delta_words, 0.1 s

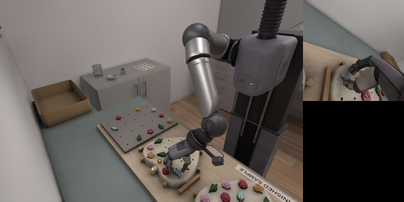R 63 495 389, -1 100 0, -100 -1 6, 22, tips 13 22 104, 20 56 105, 6 57 105, -8 36 47. Base. Camera 569, -2 51 86, 100 5 0

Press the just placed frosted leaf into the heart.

R left 11 up 8 near 1 tipleft 5 open 10t500495500i500506500m500504500r500499504 B500500500
